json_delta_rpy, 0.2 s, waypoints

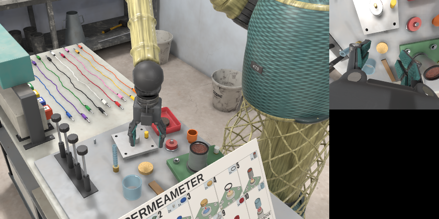R 678 58 136, 0 -1 -100, -86 52 0, 75. Base. Camera 1047 773 840, -41 -69 -59, -87 49 4

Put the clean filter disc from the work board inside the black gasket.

{"arm": {"position": {"x": 14.3, "y": 14.8, "z": -51.2}, "rotation": {"roll": 0.3, "pitch": -0.7, "yaw": 16.9}}, "base": {"forward": 0.6, "left": 0.0, "turn_left": 0.0}}
